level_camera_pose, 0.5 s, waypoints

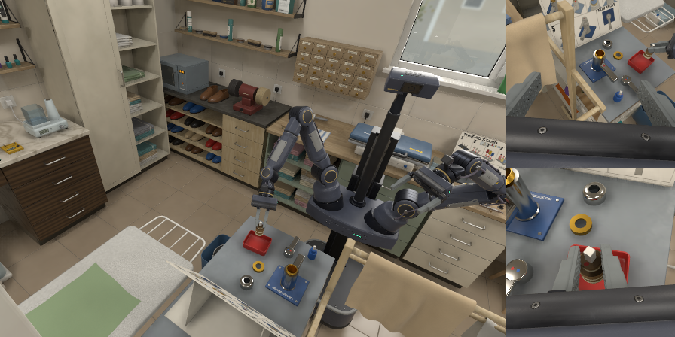R 108 871 818, -13 62 -78, -99 0 17, 23. L 568 565 690, -80 53 -29, -34 0 94, 110. Base. Camera 993, 5 58 81, 100 -9 0
R527718454487562422401500517023 L642641423420553471466500594110 B500500500

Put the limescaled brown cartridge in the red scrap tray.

R527722453487562422402500517000
